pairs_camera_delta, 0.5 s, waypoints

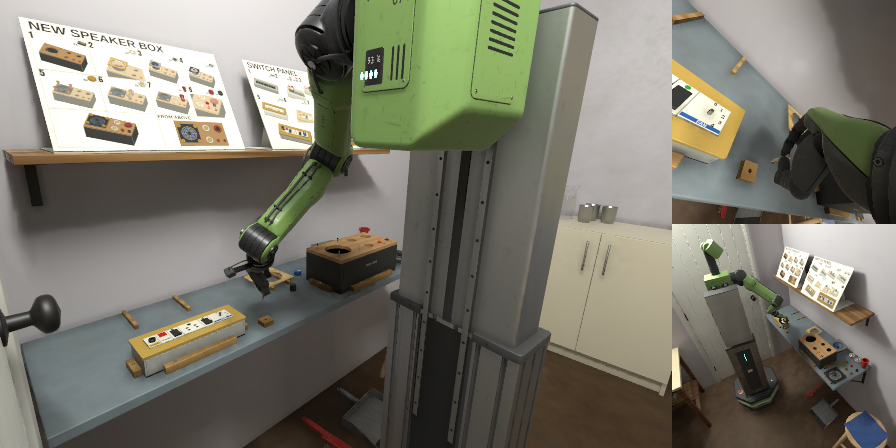R -194 183 927, 21 86 46, -51 -31 80, 0, tips 18 36 106, 20 52 108, 6 44 63, -10 42 56. Base. Camera 1271, 3 -97 -25

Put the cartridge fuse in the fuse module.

position x=-74 y=+3 z=-78 rotation rx=-8.9 ry=-30.2 rz=-11.6 thumb thumb_x=+0 thumb_y=+3 thumb_z=-2 index index_x=+0 index_y=-4 index_z=-2 middle middle_x=+0 middle_y=+0 middle_z=+0 ring ring_x=+0 ring_y=+0 ring_z=+1 | base forward=+0 left=+0 turn_left=+0.0
